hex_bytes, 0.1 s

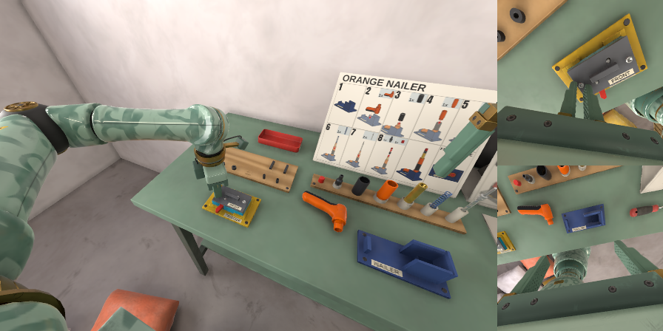R 321 169 154, 0 100 -1, 92 -1 -40, 110. L -89 402 323, -1 100 0, 34 0 -94, 12. Base. Head 24 43. Camera 449, 0 69 73, 100 0 0

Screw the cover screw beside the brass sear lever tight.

8008008008008008000008018127FE805805566E31800800800800800
